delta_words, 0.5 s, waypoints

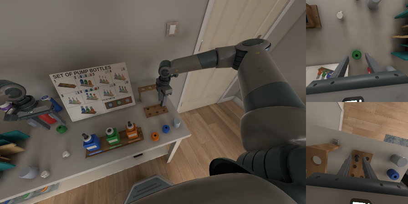R 67 536 490, -1 100 1, 39 1 -92, 42. L -547 519 292, 0 100 0, -92 0 -39, 66. Base. Camera 1384, 1 74 67, 100 -1 0

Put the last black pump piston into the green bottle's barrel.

R up 5 tipaway 0 close 34 B500500500
